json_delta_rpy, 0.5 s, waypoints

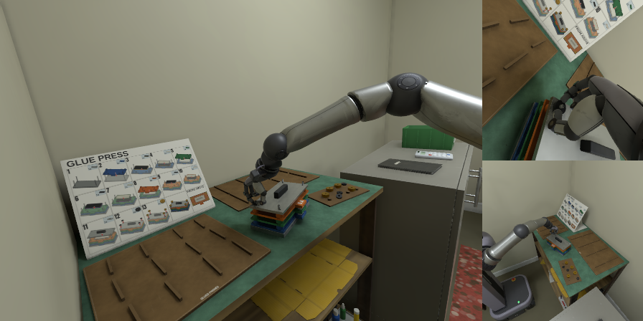R 612 42 81, -5 1 -100, 100 -1 -5, 8, tips 14 25 90, 15 53 92, 5 38 54, -8 35 48. Base. Camera 155 427 366, 77 -59 -24, -62 -78 -10

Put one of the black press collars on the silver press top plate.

{"arm": {"position": {"x": -0.1, "y": 0.0, "z": -1.8}, "grip": 0.07, "thumb": {"thumb_x": 0.0, "thumb_y": 1.0, "thumb_z": 0.0}, "index": {"index_x": 0.0, "index_y": -1.0, "index_z": 0.0}, "middle": {"middle_x": 0.0, "middle_y": -0.5, "middle_z": 0.6}, "ring": {"ring_x": 0.0, "ring_y": -0.5, "ring_z": 0.5}}, "base": {"forward": 0.1, "left": 0.0, "turn_left": 0.0}}
